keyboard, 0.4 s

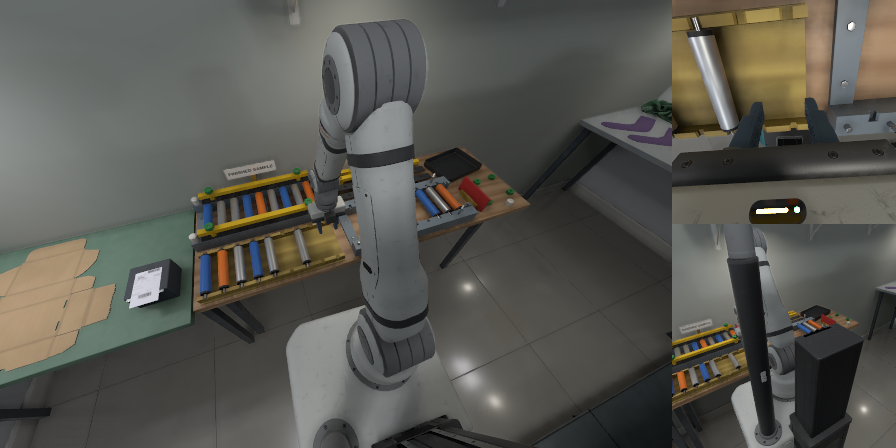R -29 639 477, 1 100 0, 94 -1 33, 45. Base. Camera 740, 0 79 61, 100 0 0

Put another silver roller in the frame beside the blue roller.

> a74 f17 s30
